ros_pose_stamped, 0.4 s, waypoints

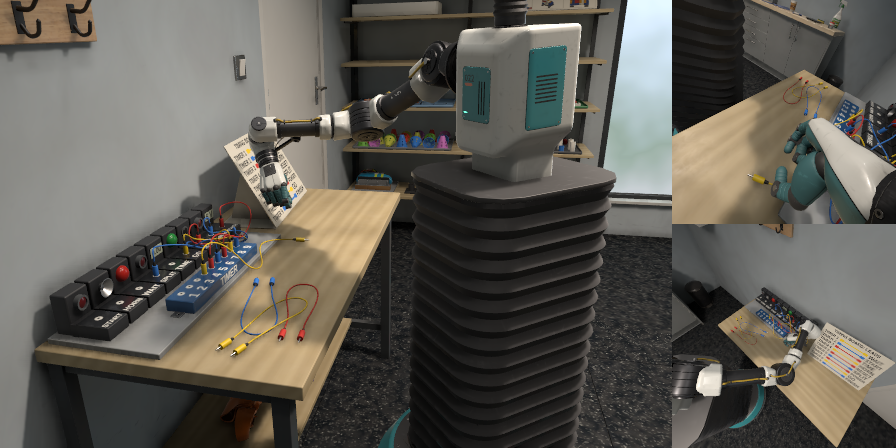R 315 -511 832, -31 13 -94, 37 93 0, 11, tips 17 29 107, 18 66 108, 6 43 74, -10 40 66, -22 39 60. Base. Camera 795 885 1307, -38 -86 -34, -91 42 -3
pose: {position: {x: 0.3155, y: -0.5109, z: 0.8321}, orientation: {x: -0.186, y: -0.968, z: -0.034, w: 0.167}}
gripper: {position: 0.0109}
thumb: {thumb_x: 0.0171, thumb_y: 0.0286, thumb_z: 0.1067}
index: {index_x: 0.0175, index_y: 0.0657, index_z: 0.1078}
middle: {middle_x: 0.0062, middle_y: 0.0435, middle_z: 0.0740}
ring: {ring_x: -0.0099, ring_y: 0.0403, ring_z: 0.0658}
little: {little_x: -0.0217, little_y: 0.0393, little_z: 0.0596}
base: {forward: 0.0000, left: 0.0000, turn_left: 0.000}

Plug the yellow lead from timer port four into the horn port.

pose: {position: {x: 0.3153, y: -0.5105, z: 0.8324}, orientation: {x: -0.186, y: -0.968, z: -0.034, w: 0.167}}
gripper: {position: 0.0107}
thumb: {thumb_x: 0.0171, thumb_y: 0.0284, thumb_z: 0.1068}
index: {index_x: 0.0169, index_y: 0.0653, index_z: 0.1080}
middle: {middle_x: 0.0064, middle_y: 0.0436, middle_z: 0.0735}
ring: {ring_x: -0.0104, ring_y: 0.0404, ring_z: 0.0653}
little: {little_x: -0.0215, little_y: 0.0393, little_z: 0.0597}
base: {forward: -0.0095, left: -0.0134, turn_left: 0.018}
